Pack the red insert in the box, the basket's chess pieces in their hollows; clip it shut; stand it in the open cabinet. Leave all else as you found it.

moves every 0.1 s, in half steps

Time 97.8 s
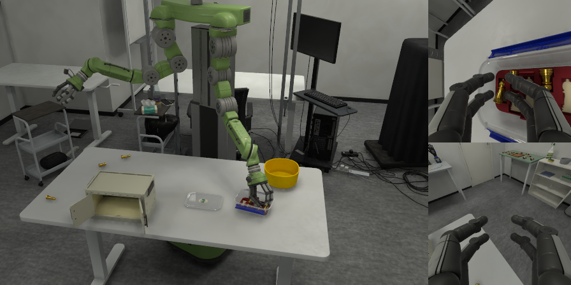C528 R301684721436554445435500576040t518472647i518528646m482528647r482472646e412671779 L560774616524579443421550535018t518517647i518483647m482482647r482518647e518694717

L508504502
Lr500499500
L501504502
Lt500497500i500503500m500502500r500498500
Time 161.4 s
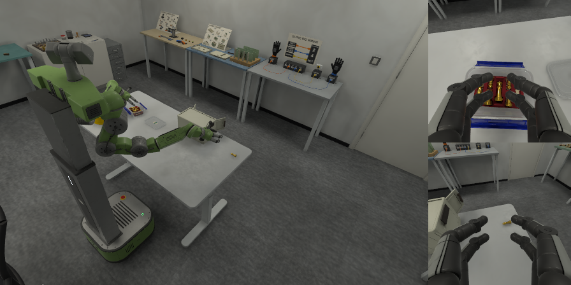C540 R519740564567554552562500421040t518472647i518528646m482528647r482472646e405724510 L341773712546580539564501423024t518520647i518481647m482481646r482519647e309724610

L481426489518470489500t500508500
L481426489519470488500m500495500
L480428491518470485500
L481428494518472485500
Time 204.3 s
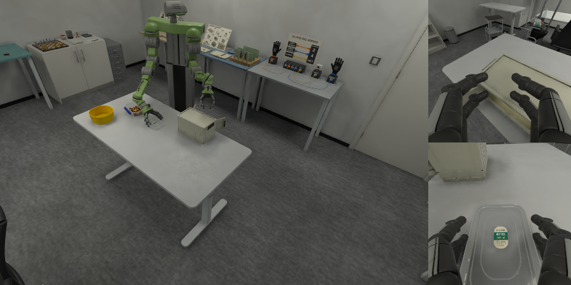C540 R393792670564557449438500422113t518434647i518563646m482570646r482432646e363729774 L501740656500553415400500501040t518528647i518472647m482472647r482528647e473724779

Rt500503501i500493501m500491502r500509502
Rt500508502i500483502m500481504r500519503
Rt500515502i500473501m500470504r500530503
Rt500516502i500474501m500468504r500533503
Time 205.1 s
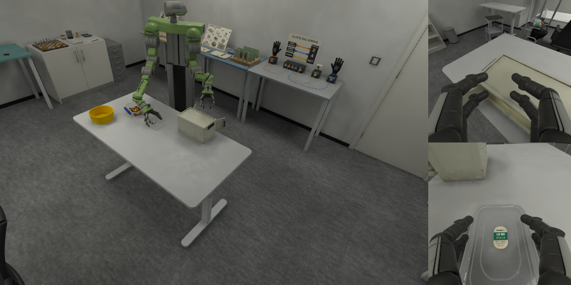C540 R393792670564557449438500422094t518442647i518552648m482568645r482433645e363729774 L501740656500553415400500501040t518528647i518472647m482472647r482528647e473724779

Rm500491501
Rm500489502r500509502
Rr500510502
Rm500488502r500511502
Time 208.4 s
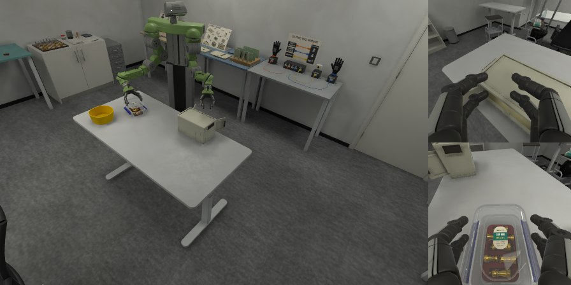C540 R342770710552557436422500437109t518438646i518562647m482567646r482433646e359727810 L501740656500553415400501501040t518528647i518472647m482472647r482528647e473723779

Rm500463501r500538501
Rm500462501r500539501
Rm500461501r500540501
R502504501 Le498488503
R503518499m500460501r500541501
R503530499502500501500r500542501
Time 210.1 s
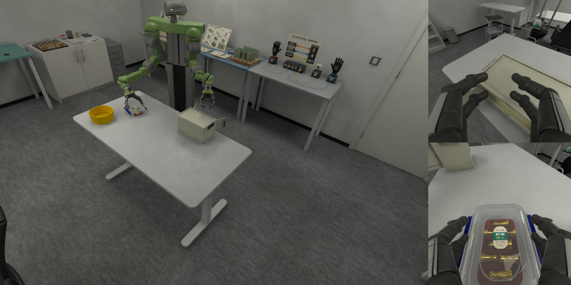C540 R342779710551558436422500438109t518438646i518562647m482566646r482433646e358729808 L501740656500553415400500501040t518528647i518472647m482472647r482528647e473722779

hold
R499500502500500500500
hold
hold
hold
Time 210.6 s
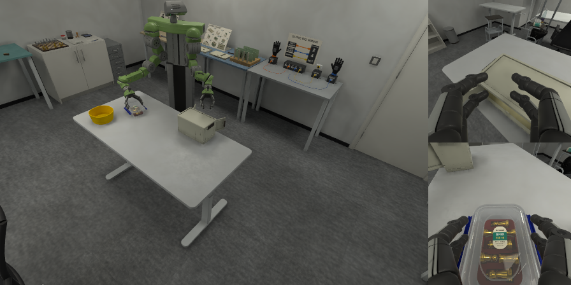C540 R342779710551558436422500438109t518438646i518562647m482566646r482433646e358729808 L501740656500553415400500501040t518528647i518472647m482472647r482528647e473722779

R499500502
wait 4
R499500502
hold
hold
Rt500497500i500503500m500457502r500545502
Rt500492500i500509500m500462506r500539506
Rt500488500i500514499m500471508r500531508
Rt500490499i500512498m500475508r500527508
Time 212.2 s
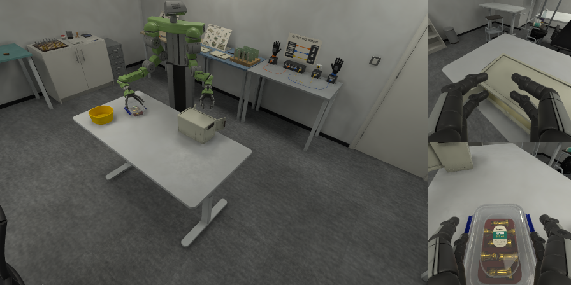C540 R342778710551558436422500438126t518422645i518577645m482567650r482432649e358729809 L501740656500553415400501501040t518528647i518472647m482472647r482528647e473722779

Rm500487503r500517504
Rm500489502r500515503
Rm500491502r500513503
Rm500493501r500511502
Rm500495501r500509502
Rm500497500r500507501
Rm500499500r500505501
Rm500500499r500503500
Rm500502499r500501500
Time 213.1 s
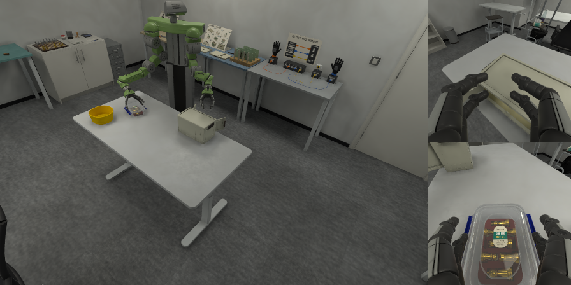C540 R342779710551558436422500438126t518422644i518578644m482569647r482431648e358729808 L501740656500553415400501501040t518528647i518472647m482472647r482528647e473722779

Rm500504499r500499500
Rm500505499r500497499
Rm500506498r500496499
Rm500505498r500494498
Rr500494498
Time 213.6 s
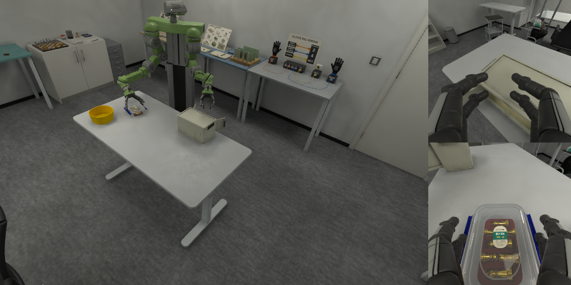C540 R342779710551558436422500438126t518422644i518578644m482575646r482427647e358729809 L501740656500553415400501501040t518528647i518472647m482472647r482528647e473722779

Rr500495498
hold
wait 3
Rt500499499i500502499m500502499r500498499
R501498503t500501500i500501500m500501500r500499500
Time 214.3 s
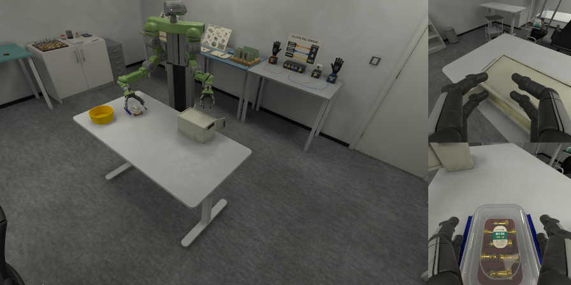C540 R342779710551558436422500438126t518422644i518578644m482578644r482422644e358729809 L501740656500553415400501501040t518528647i518472647m482472647r482528647e473722779

R502492504t500497498i500503498m500503498r500497498
R501488503
R501488503
hold
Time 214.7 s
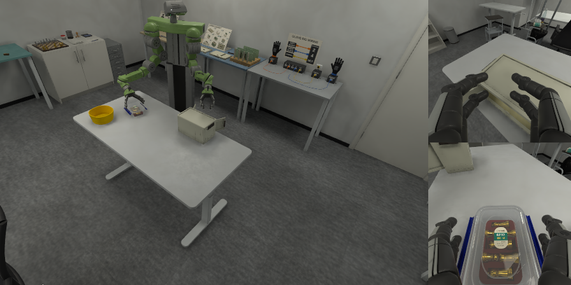C540 R342777710551558436422500438126t518419643i518580643m482580643r482420643e359729809 L501740656500553415400501501040t518528647i518472647m482472647r482528647e473722779

R500498500501500498500
R500500500m500501500
hold
hold
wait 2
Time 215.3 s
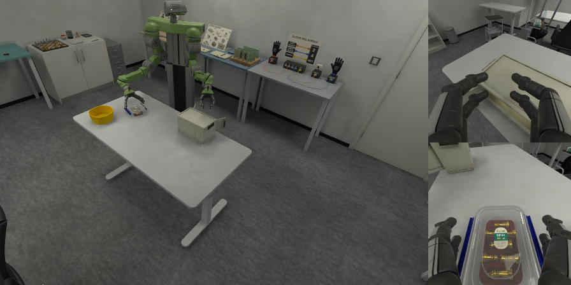C540 R342777710551558436422501438126t518419642i518581642m482581643r482419643e358729809 L501740656500553415400501501040t518528647i518472647m482472647r482528647e473722779

R501498503
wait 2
R486500520
R470502541
R453504558
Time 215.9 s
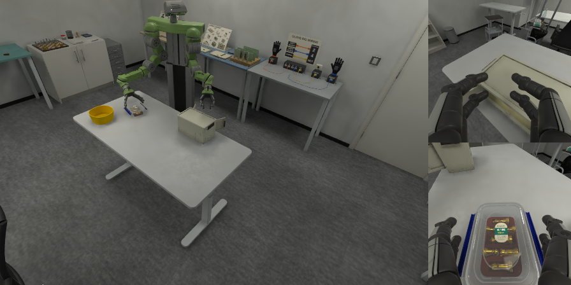C540 R340777713551558436422501438126t518419642i518581642m482581643r482419643e359729810 L501740656500553415400501501040t518528647i518472647m482472647r482528647e473722779

R446506566497498501500
R446516566e491516511 Le500498500
R455530555
R473552531
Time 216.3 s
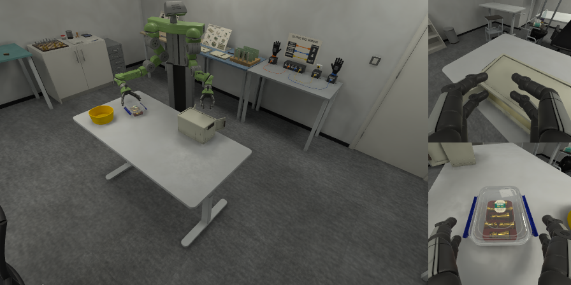C540 R329781726551557436422499437126t518419642i518581642m482581643r482419643e357731813 L501740656499553415400500501040t518528647i518472647m482472647r482528647e473722779

R497564505
R516548484
R526516471t500498498i500503498m500502498r500497498
R522484473
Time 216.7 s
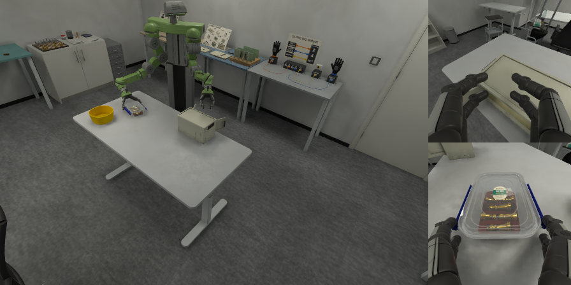C540 R331790724552557436423500437126t518418642i518581642m482581643r482419642e356734811 L501740656500553415400501501040t518528647i518472647m482472647r482528647e473722779

R517466482
R510456490t500497499i500503498m500503498r500497498
R507454492t500499500i500501500m500501500r500499500
R508464491m500501500
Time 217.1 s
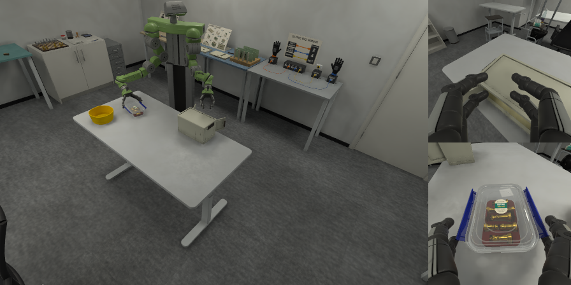C540 R333782721551557436422499437126t518415640i518585640m482584640r482415640e358732811 L501740656500553415400501501040t518528647i518472647m482472647r482528647e473722779

R510478490r500501500
R507490492
Rm500499500
hold
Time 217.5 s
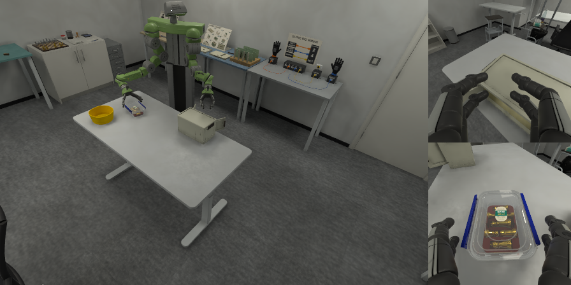C540 R335780719551557436422500437126t518416640i518584641m482584641r482417640e358731811 L501740656500553415400501501040t518528647i518472647m482472647r482528647e473722779

Rt500503502i500496503m500496503r500500501
Rt500508505i500490505m500491505r500506504
Rt500512506i500486506m500488506r500510507
Rt500510504i500488504m500488504r500512505
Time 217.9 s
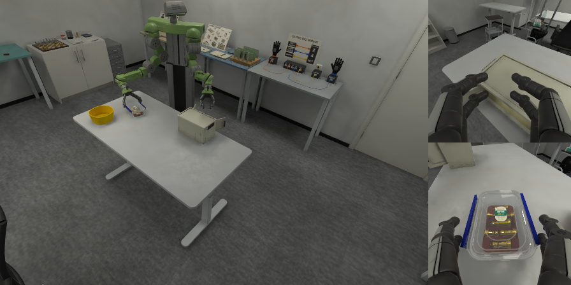C540 R335780719551557436422500437126t518425646i518574646m482577645r482422644e358731811 L501740656500553415400501501040t518528647i518472647m482472647r482528647e473722779

Rt500508502i500497502m500501500r500511503
Ri500497500m500503499r500499499
Rt500500501i500486503m500490504r500511504
Rt500511503i500466504m500468507r500530507
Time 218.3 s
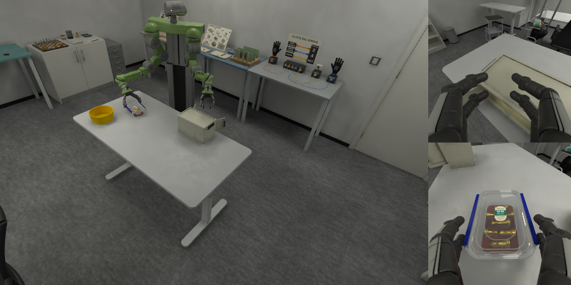C540 R335780719551557436422500437122t518430647i518568647m482577645r482427646e358731811 L501740656500553415400501501040t518528647i518472647m482472647r482528647e473722779

Rt500530505i500446497m500444505r500555502
Rt500532504i500451494m500443503r500557500
Rt500488496i500527496m500497500r500501499
Rt500476495m500497500
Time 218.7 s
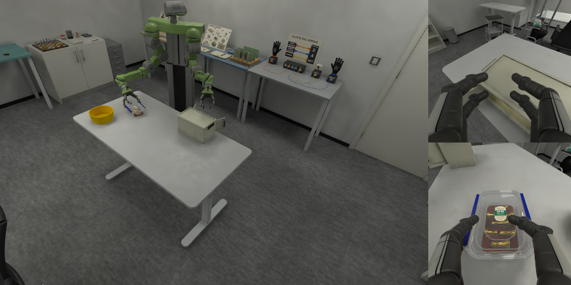C540 R335780719551557436422500437074t518446651i518536650m482573646r482429646e358731811 L501740656500553415400501501040t518528647i518472647m482472647r482528647e473722779

Rm500496500
Rm500494502
Rm500493502r500504501
Rm500492503
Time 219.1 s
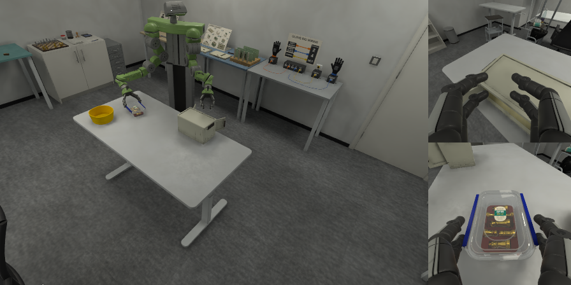C540 R335780719551557436422500437121t518431647i518568646m482573645r482428645e358731811 L501740656500553415400501501040t518528647i518472647m482472647r482528647e473722779

R501498503t500501500i500499500m500490503r500507502
Rt500496500i500505500m500495503r500501502
Rt500491498i500510498m500501501r500496500
Rm500502501r500495500
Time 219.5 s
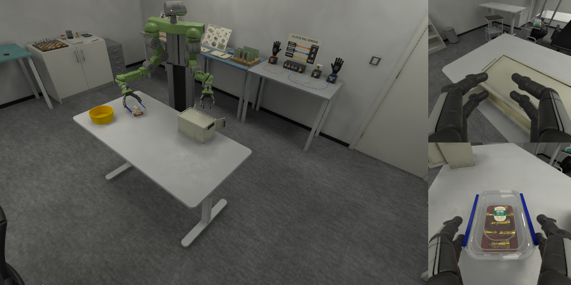C540 R335780719551557436422500437126t518425646i518575646m482574646r482425645e358731811 L501740656500553415400501501040t518528647i518472647m482472647r482528647e473722779

Rt500495498m500502500r500495499
Rm500502500r500497499
hold
Rm500501500
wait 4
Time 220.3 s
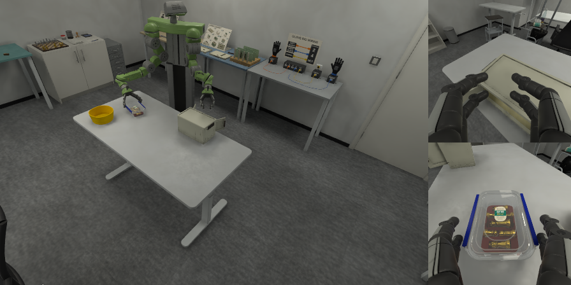C540 R335780719551557436422500437126t518422644i518578645m482578645r482422644e358731811 L501740656500553415400501501040t518528647i518472647m482472647r482528647e473722779

R499488502m500500499 L478492490500510491500
R499474502t500502501i500498501m500498501r500502501 L455484479501522482500
R494460499500502500500 L431478468500532475500
R487458495500504500500t500504502i500497502m500497502r500504502 L415476463501540470500
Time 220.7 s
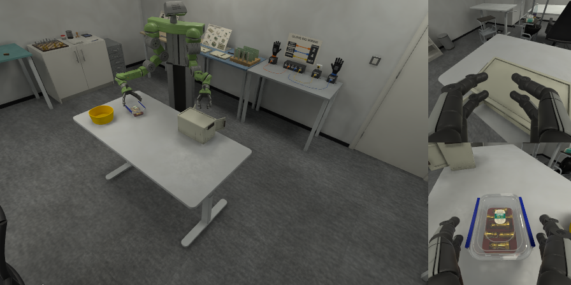C540 R334775719551557436422500438126t518423645i518577645m482577645r482422645e358730811 L493737652494554416402511514040t518528647i518472647m482472647r482528647e473721776

R470464488502508501500t500508502i500495502m500493502r500509502 L402480463499540469500
R455474482502512501500t500511501i500492501m500491501 L396486469497538473500
R447480479502514501500t500509500i500488500m500488500r500511500 L390494474496538475500
R446482478502516501500t500507500i500489500m500490500r500511500 L390496479494538474500
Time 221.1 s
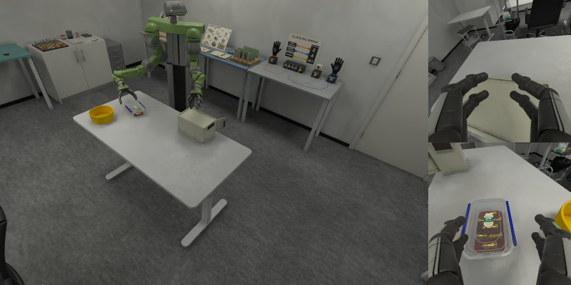C540 R328770716547558433418500442121t518433647i518570647m482569647r482431647e355728809 L475735645484555418411528536040t518528647i518472647m482472647r482528647e470720769

R446484478503516502500t500508500i500489500m500490500r500511500 L389498485494536474500
R446484478503516502500i500488500m500489500r500512500 L389498490495536476500
R447482479503516502500t500506500i500489500m500490500r500512500 L390496500494532478500
R448482482501516503500t500505500i500489500m500490500r500511500 L390498507493530480500
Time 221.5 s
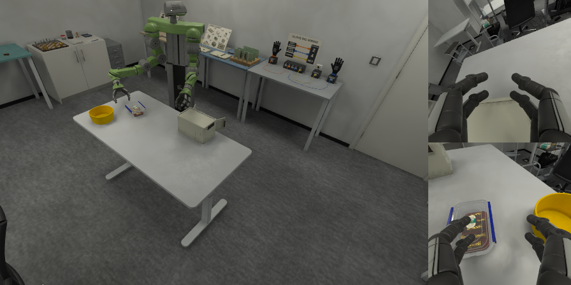C540 R315767710538560430412501453096t518442647i518554647m482554647r482447647e349726805 L449735642473556422432546557040t518528647i518472647m482472647r482528647e465720766

R449482485501518503500t500507500i500489500m500489500r500512500 L390498516492528482500
R450482487501520503500t500508500i500488500m500489500r500512500 L390498523493528484500
R453480489502522501500t500508500i500490500m500490500r500505500 L390498527493526484500
R454478492501522503500t500509500i500495500m500496500r500505500 L391498530493526484500
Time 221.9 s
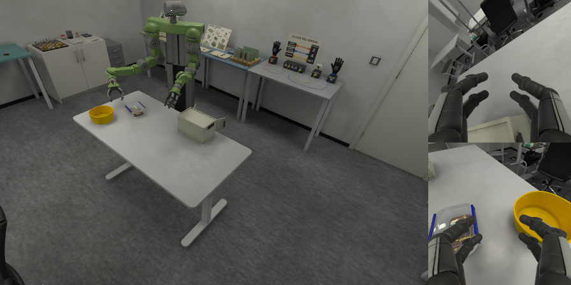C540 R304763707528561426406500465074t518451647i518541647m482542647r482459647e346725803 L426735646466556425450557565040t518528647i518472647m482472647r482528647e460720766

R454478492501522503500t500509500i500497500m500496500 L394498532491526483500
R454476492501522503500t500504500i500499500m500499500r500501500 L395498535490528485500
R457478494502522501500t500505499i500486498m500485498r500514498 L397500540492528486500
R460480498501522503500t500502500i500499500m500499500r500501500 L398498546493526484500
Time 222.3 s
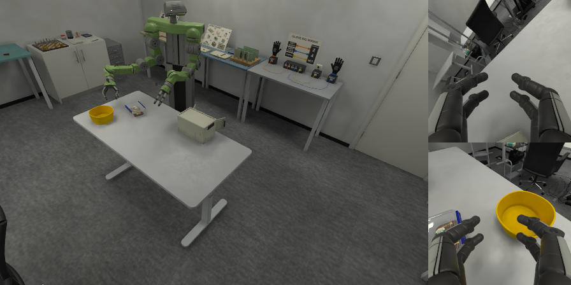C540 R295759705518562424403500477064t518459647i518539647m482539647r482461647e344723802 L406735651460556428468565569040t518528647i518472647m482472647r482528647e454721767

R462480499499522502500t500508499i500491499m500491498r500509499 L402498555490526485500
R463478500499522502500t500502500i500506500m500506500r500494500 L406498560487526486500
R465476501499522502500i500505500r500496500 L411498567487526486500
R468476500499522502500 L413498572489526487500
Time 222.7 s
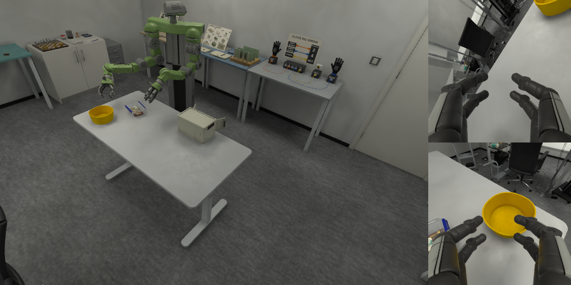C540 R286755704504562422400499494056t518463646i518535646m482535646r482465646e344722802 L383735664453556432490574567040t518528647i518472647m482472647r482528647e450722771

R469478501497522501500 L418500575488526489500
R473478503497522501500t500499500 L421504579489526487500
R475480507496522502500 L429510581487528486500
R477480508496520502500 L437520586487528486500
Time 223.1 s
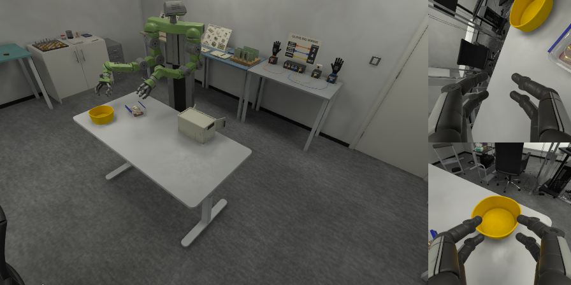C540 R279751705492561421400499510060t518462646i518538646m482538646r482463646e345722802 L366736680446555436510579560040t518528647i518472647m482472647r482528647e448724777

R479480509496520502500 L452538592486526488500
R481478510497522501500 L466548593487524490500
R484478512496522500500 L484562590489522491500
R487476515495522502500 L497568586491518492500
